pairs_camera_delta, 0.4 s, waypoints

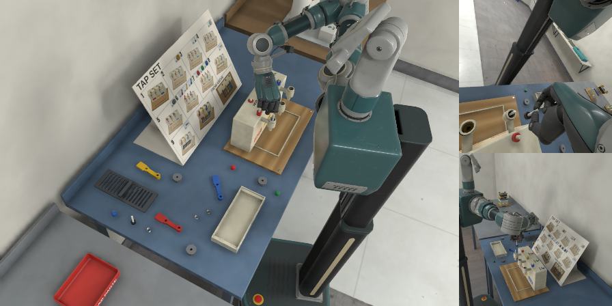R 133 -150 1375, -6 59 80, 34 77 -54, 0, tips 17 37 106, 19 54 108, 6 44 67, -9 41 59, -21 40 54. Base. Camera 2042, 7 -59 -80

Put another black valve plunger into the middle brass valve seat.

position x=+61 y=-65 z=+52 rotation rx=+0.0 ry=+1.1 rz=+1.4 grip=+1 thumb thumb_x=+1 thumb_y=+3 thumb_z=-1 index index_x=+1 index_y=-2 index_z=-1 middle middle_x=+0 middle_y=+0 middle_z=+0 ring ring_x=+0 ring_y=+0 ring_z=+0 little little_x=+0 little_y=-1 little_z=+0 | base forward=+0 left=+0 turn_left=+0.0
